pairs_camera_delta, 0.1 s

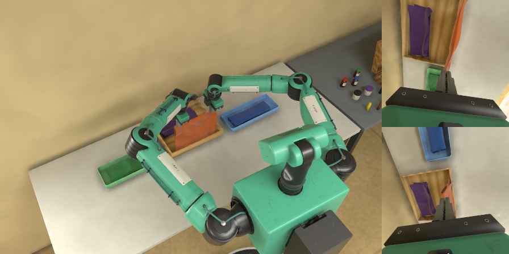R 107 -86 1795, -3 54 84, 51 73 -45, 2. L -58 -15 1734, -4 55 84, 51 73 -45, 2. Base. Camera 1566, -2 -64 -77

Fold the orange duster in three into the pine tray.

R: position x=-5 y=-4 z=+10 rotation rx=+1.3 ry=-0.6 rz=+0.4 grip=-2 | L: position x=-5 y=-3 z=+11 rotation rx=+1.3 ry=-0.5 rz=+0.4 grip=-2 | base forward=+0 left=+0 turn_left=+0.0
